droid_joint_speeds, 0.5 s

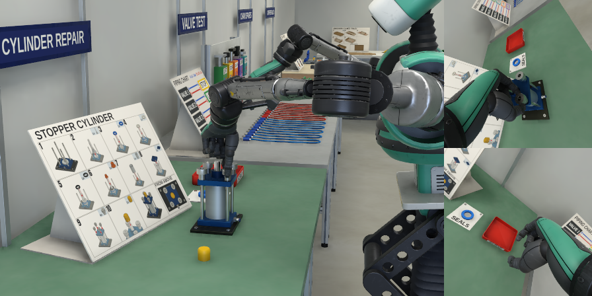R joints 55 78 -29 128 71 -85 43, 447 -288 230, 0 0 -100, 100 -1 0, 23, tips 15 20 124, 15 73 125, 6 44 75, -10 40 66, -22 39 60. L joints 116 59 -112 110 115 -49 -28, 463 131 145, 0 0 -100, -35 94 0, 8, tips 14 -31 124, 15 -65 125, 7 -43 69, -9 -40 61, -21 -40 55. Torso joints 270. Base. Camera 178 1563 525, 20 -96 -22, -98 -20 0

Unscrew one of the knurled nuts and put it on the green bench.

[-0.01, 0.01, 0.00, 0.00, 0.00, 0.01, 0.00, 0.76, 0.000, 0.000, 0.000, 0.000, 0.000, 0.000, 0.000, 0.000, 0.000, 0.000, 0.000, 0.000, 0.000, 0.000, 0.000, 0.12, -0.03, -0.06, 0.49, -1.53, -0.30, 2.73, 1.00, 0.000, 0.000, 0.000, 0.000, 0.000, 0.000, 0.000, 0.000, -0.006, 0.000, -0.002, -0.005, -0.002, -0.001, -0.005, 0.001, 0.000, 0.000, 0.000]
